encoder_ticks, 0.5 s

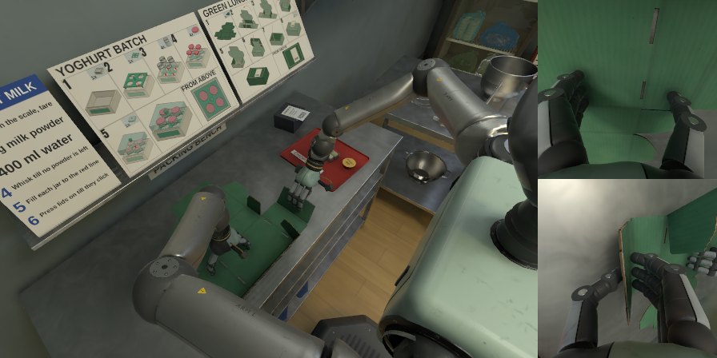R joints 93 54 -125 100 -35 16 49, 502 -210 42, 2 50 -87, 2 87 50, 8, tips 0 -13 144, 23 13 146, 0 13 146, -23 13 146. L joints 86 16 -113 76 -66 2 58, 567 94 19, 0 0 -100, 6 100 0, 120, tips 0 69 145, 23 -67 147, 0 -68 147, -23 -67 146. Torso joints 761. Base. Camera 174 314 886, 44 -49 -76, -77 -63 -4
3101,2659,629,3185,1646,2235,2603,8,0,-13,144,23,13,146,0,13,146,-23,13,146,3030,2229,764,2915,1300,2074,2708,120,0,69,145,23,-67,147,0,-68,147,-23,-67,146,761,0,0,2048

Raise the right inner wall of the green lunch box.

3101,2657,630,3182,1645,2238,2604,0,0,-11,145,23,5,146,0,5,146,-23,5,146,3015,2228,756,2905,1316,2070,2697,116,0,67,146,23,-70,146,0,-67,147,-23,-67,146,760,0,0,2048
